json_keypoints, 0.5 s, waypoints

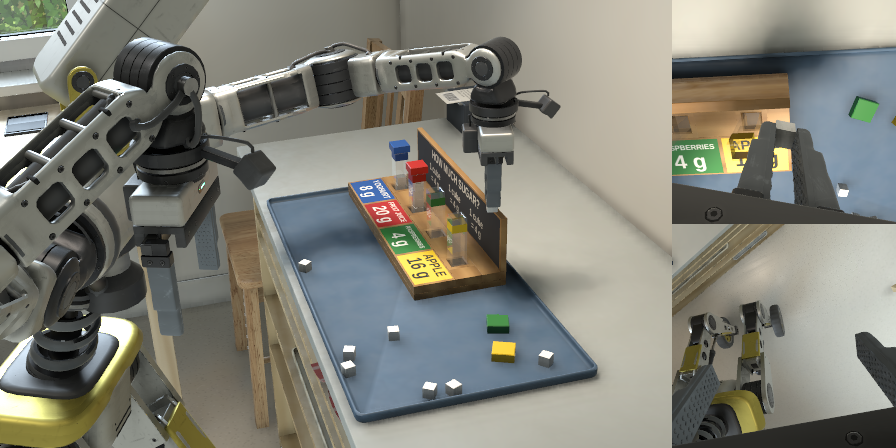R 260 -292 1177, 0 0 -100, 0 -100 0, 110. L 539 278 1014, 1 0 -100, 12 -99 0, 15. Base. Camera 548 -1032 1624, -17 88 -45, 99 16 -6
{"right": {"points": [260.4, -292.4, 1297.4, 260.4, -227.3, 1177.5, 260.4, -357.3, 1177.3]}, "left": {"points": [538.2, 277.5, 1133.5, 541.0, 260.4, 1013.5, 536.9, 295.3, 1013.6]}, "base": [0.0, 0.0, 0.000]}

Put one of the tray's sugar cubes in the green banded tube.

{"right": {"points": [260.4, -292.2, 1297.4, 260.4, -227.2, 1177.4, 260.4, -357.2, 1177.4]}, "left": {"points": [467.4, 372.2, 1128.4, 472.8, 357.8, 1008.4, 462.0, 387.2, 1008.5]}, "base": [0.1, 0.1, 0.000]}
